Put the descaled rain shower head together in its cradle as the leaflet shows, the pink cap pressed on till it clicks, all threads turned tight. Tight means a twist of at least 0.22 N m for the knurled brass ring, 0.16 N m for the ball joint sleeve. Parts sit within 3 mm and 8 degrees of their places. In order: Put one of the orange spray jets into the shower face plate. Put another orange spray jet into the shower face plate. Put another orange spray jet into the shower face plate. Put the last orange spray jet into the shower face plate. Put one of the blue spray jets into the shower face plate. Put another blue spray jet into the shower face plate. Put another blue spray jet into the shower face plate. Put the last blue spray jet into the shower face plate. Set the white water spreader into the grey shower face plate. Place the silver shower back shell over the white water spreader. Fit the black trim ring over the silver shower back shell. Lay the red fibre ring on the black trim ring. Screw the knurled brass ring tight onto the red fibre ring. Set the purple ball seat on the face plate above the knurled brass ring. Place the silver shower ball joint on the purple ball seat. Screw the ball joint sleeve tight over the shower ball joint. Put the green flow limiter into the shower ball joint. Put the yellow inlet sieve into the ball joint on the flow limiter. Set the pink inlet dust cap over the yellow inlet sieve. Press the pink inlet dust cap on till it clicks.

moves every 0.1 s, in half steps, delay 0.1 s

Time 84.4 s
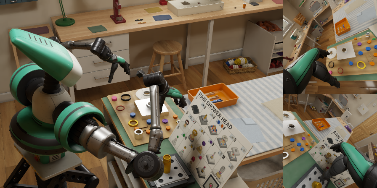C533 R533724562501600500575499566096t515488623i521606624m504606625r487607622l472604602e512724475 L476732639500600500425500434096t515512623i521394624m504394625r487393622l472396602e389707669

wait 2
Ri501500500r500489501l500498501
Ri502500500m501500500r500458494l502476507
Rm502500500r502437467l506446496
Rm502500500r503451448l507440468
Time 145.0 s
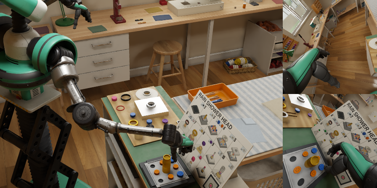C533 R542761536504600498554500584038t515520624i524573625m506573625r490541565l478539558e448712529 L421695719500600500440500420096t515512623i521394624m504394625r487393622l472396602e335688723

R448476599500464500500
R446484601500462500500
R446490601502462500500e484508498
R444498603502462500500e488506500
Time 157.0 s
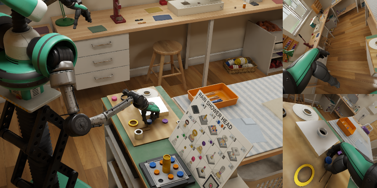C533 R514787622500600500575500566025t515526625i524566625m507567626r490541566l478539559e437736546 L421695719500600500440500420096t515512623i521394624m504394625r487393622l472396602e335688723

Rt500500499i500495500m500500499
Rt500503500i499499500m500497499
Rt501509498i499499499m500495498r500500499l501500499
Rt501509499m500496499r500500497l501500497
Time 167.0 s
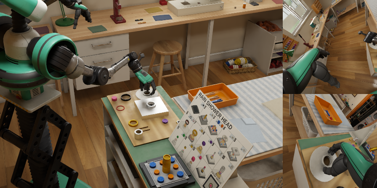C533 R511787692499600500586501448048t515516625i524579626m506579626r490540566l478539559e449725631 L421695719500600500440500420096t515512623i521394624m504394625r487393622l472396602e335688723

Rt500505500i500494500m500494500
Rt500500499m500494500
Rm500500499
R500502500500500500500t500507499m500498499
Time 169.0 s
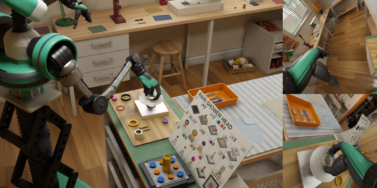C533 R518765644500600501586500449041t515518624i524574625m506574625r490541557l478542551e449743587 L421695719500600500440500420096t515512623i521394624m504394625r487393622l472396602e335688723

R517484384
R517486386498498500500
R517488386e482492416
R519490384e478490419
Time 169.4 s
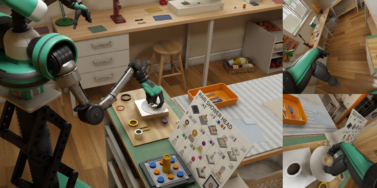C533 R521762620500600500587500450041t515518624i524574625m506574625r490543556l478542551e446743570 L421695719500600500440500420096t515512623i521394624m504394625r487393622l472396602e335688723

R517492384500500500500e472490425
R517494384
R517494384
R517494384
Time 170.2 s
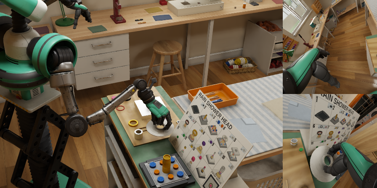C533 R528759573500600501587501451041t515518624i524574625m506574625r490543556l478542551e433738548 L421694719500600500440500420096t515512623i521394624m504394625r487393622l472396602e335688723

R517494384500498500500
R517494384
R517494386
R517494392498500498500
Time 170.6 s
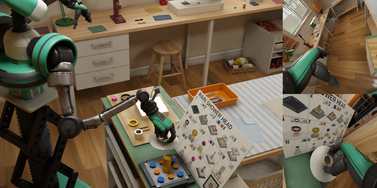C533 R531758550499600501587501451041t515518624i524574625m506574625r490543556l478542551e430735542 L421695719500600500440500420096t515512623i521394624m504394625r487393622l472396602e335688723

R514502412
R509514444
R503518472
hold
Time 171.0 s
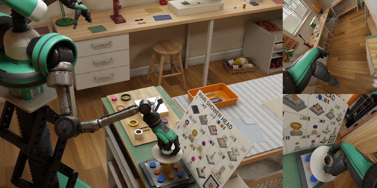C533 R533760534500600500588500452041t515518624i524574625m506574625r490543556l478542551e429733540 L421694719500600500440500420096t515512623i521394624m504394625r487393622l472396602e335688723

hold
hold
hold
R500500500
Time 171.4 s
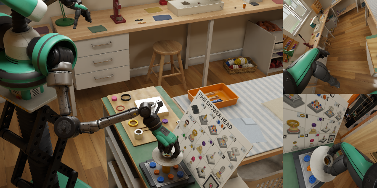C533 R533761533500600500587500451041t515518624i524574625m506574625r490543556l478542551e429733540 L421694719500600500440500420096t515512623i521394624m504394625r487393622l472396602e335688723

hold
R500504500
R498514502
R498524502e492502498
R498528500
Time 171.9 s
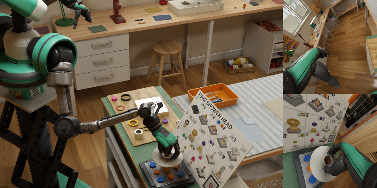C533 R533763534500600500587500452041t515518624i524574625m506574625r490543556l478542551e428734540 L421695719500600500440500420096t515512623i521394624m504394625r487393622l472396602e335688723

R498536498
R498546500
R500554502
R500554500
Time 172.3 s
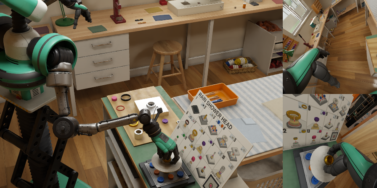C533 R533772534500600500587500451041t515518624i524574625m506574625r490543556l478542551e427735541 L421694719500600500440500420096t515512623i521394624m504394625r487393622l472396602e335688723

R500548500
R498538500
R500524500
R500510500
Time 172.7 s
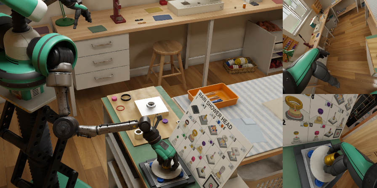C533 R533780534500600500587500451041t515518624i524574625m506574625r490543556l478542551e426737543 L421694719500600500440500420096t515512623i521394624m504394625r487393622l472396602e335688723

hold
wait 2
Rt500508499i500496499m500495499
Rt500502500i500499500m500498500
Rt500499500i500501500m500501500
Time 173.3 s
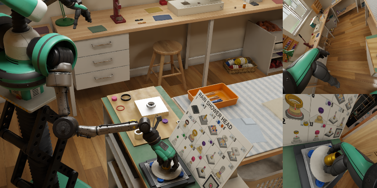C533 R533780534500600500587500451043t515516625i524574625m506575625r490543556l478542551e426737543 L421695719500600500440500420096t515512623i521394624m504394625r487393622l472396602e335688723

Rt500499500i500502500m500502500
Rt500499500i500503500m500502500
Rt500498500i500503500m500503500
R500498500t500496500i500506500m500506500r500499502l500499501
R500492500i500507500m500506500r500498504l501498503
R500476500t500498500i500505500r500499503l500499503
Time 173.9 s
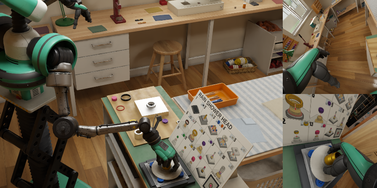C533 R533780534500600500587500451054t515513624i524581625m506581625r490542558l478541553e426737543 L421695719500600500440500420096t515512623i521394624m504394625r487393622l472396602e335688723

R500456500i500501500m500501500r500499506l501499505
R500430500i500499500m500499500
R500412504r500500504l501499504e512482480
R497408526i500499500r500500502l500500502
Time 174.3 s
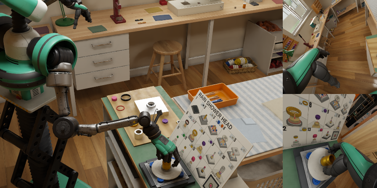C533 R533768534500600500587500451055t515512624i524582625m506582625r490541564l479539558e427735541 L421694719500600500440500420096t515512623i521394624m504394625r487393622l472396602e335688723

R493418552500498500500t500497500i500502500m500503500r500500502l500500502
R488452582l500500501
R484486600r500499501
R483508610500498502500
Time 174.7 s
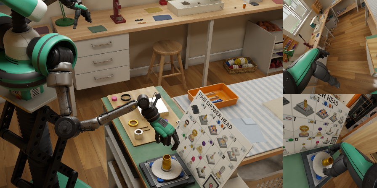C533 R531757548501600500588499452060t515510624i524584625m506584625r490541566l479539560e429735542 L421695719500600500440500420096t515512623i521394624m504394625r487393622l472396602e335688723

R485514610e513512524
R485516610e517512524
R485516610
R483518610
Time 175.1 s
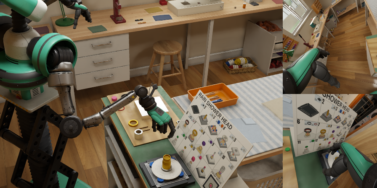C533 R528760571500600500588500453060t515509624i524584625m506585625r490540566l479539560e432738547 L421695719500600500440500420096t515512623i521394624m504394625r487393622l472396602e335688723

R485516610500498500500
R485516610
R485514610
R483516610502498500500e529510545
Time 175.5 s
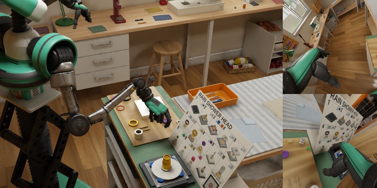C533 R525763593500600499588499453060t515509624i524584625m506585625r490540566l479539560e437741556 L421694719500600500440500420096t515512623i521394624m504394625r487393622l472396602e335688723

R483516610
R485516610500496500500
R485516610
R483516610
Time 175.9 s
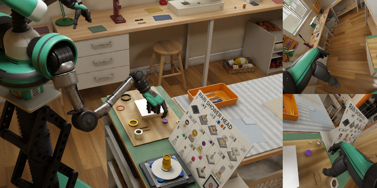C533 R522767615500600499589499455060t515509624i524584625m506585625r490540566l479539560e443743567 L421694719500600500440500420096t515512623i521394624m504394625r487393622l472396602e335688723

R483516610
R483516610
R485516608500498500500
R484516604
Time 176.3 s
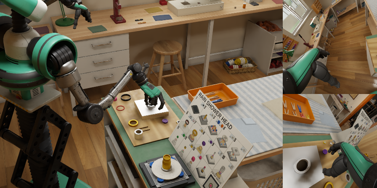C533 R519770638500600499589500455060t515509624i524584625m506585625r490540566l479539560e447744583 L421695719500600500440500420096t515512623i521394624m504394625r487393622l472396602e335688723

R486516594
R490522566502498500500
R493526536
R496520512
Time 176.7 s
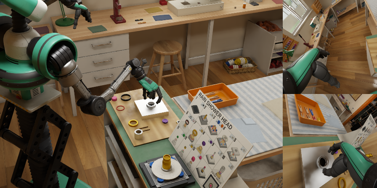C533 R517775652500600499590500457060t515509624i524584625m506585625r490540566l479539560e447743593 L421695719500600500440500420096t515512623i521394624m504394625r487393622l472396602e335688723

hold
hold
hold
hold
R502512498
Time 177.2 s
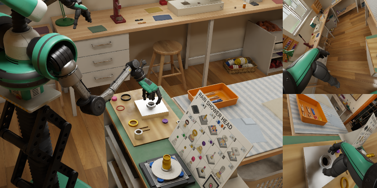C533 R517776653500600500590500457060t515509624i524584625m506585625r490540566l479539560e447743594 L421695719500600500440500420096t515512623i521394624m504394625r487393622l472396602e335688723

R502524498t500503500i500497500m500497500e502500492
R500528498t500505500i500495500m500495500
R500524498t500505500i500495500m500495500
Rt500504500i500495500m500495500
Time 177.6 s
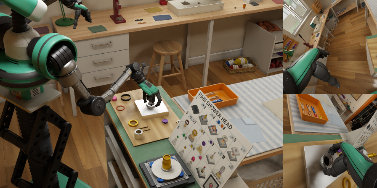C533 R517780652500600500590500457052t515513625i524579625m506580625r490540566l479539560e447743593 L421695719500600500440500420096t515512623i521394624m504394625r487393622l472396602e335688723

R498506500t500504500i500495500m500495500
Rt500504500i500495500m500495500
Rt500501500i500499500m500499500
Rt501512498i499496499m500496498r500501499l500500499
Rt502523495i499491498m500491497r500500497l500500497
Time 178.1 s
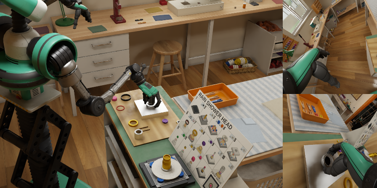C533 R517781652500600500590500457047t515514625i524576625m506577625r490540566l479539560e447743593 L421695719500600500440500420096t515512623i521394624m504394625r487393622l472396602e335688723

Rt502529493i498487497m500487496l501500497
R500490500i499486497m500486496r500500497
R500474500t502528493i498484497m500484496r500500497l501501498
R504454486r500500497l500500498
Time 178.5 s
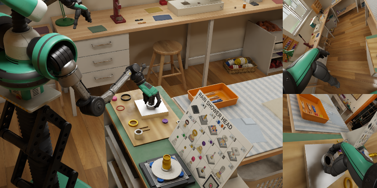C533 R517780652500600500590500457044t515517624i524575625m506577625r490540562l479539556e447743593 L421695719500600500440500420096t515512623i521394624m504394625r487393622l472396602e335688723

R507440462r500500497l500500498
R510436434i499486497m500486496r500500497l500500498
R512438414500498500500
R514444402r499501498l500501498
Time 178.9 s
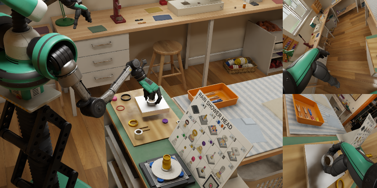C533 R519769643500600500590500457043t515517624i524575625m506576625r491540559l479540554e448743585 L421695719500600500440500420096t515512623i521394624m504394625r487393622l472396602e335688723

R516446398
R516450398500498502500
R516454398r500501499l500501499e496490430
R516462396
